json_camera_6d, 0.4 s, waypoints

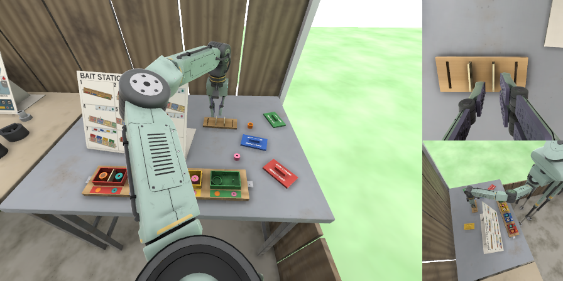R 25 -134 760, 0 70 72, -99 -8 8, 20. Base. Camera 523, 0 -70 -72
{"arm": {"position": [0.025, -0.134, 0.760], "rotation": [-0.111, 0.713, -0.693, -0.994, -0.080, 0.077], "gripper": 0.020}, "base": [0.000, 0.000, 0.000]}

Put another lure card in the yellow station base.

{"arm": {"position": [0.024, -0.109, 0.781], "rotation": [-0.111, 0.713, -0.693, -0.994, -0.080, 0.077], "gripper": 0.020}, "base": [0.000, 0.000, 0.000]}
